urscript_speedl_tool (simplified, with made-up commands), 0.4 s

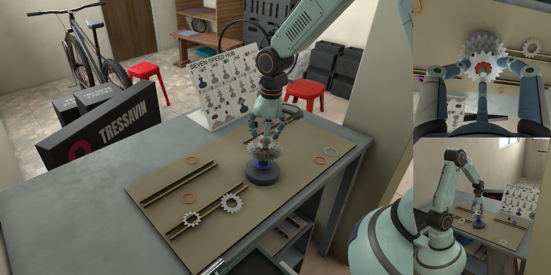R 164 505 698, -1 100 1, -95 -1 -32, 56, tips 0 -32 147, 34 20 146, -31 19 147. Base. Camera 1490, -3 58 81, 100 4 0

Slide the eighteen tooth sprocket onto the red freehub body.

speedl(in_tool([0.000, 0.000, 0.023, 0.00, 0.00, 0.00]), a=5)
rq_move(181)
set_thumb([0.000, 0.000, 0.000])
set_index([0.000, 0.000, 0.000])
set_middle([0.000, 0.000, 0.000])
set_base([0.000, 0.000, 0.000])
